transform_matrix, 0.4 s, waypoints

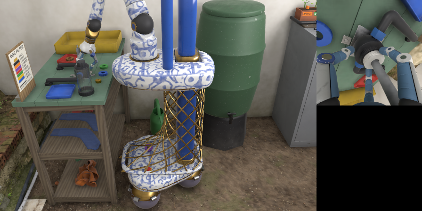R 429 -125 872, 40 -1 -92, 92 -2 40, 64, tips 0 -47 147, 33 16 148, -33 18 146. Base. Camera -33 1415 1528, 2 -85 -53, -100 0 -3
matrix: 0.025 0.917 0.397 0.429 1.000 -0.022 -0.011 -0.125 -0.001 0.398 -0.918 0.872; gripper: 0.064; thumb: 0.000 -0.047 0.147; index: 0.033 0.016 0.148; middle: -0.033 0.018 0.146
base: 0.000 0.000 0.000

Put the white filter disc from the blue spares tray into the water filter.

matrix: 0.022 0.915 0.403 0.429 1.000 -0.020 -0.011 -0.125 -0.002 0.404 -0.915 0.872; gripper: 0.071; thumb: 0.000 -0.051 0.147; index: 0.036 0.021 0.146; middle: -0.034 0.020 0.147
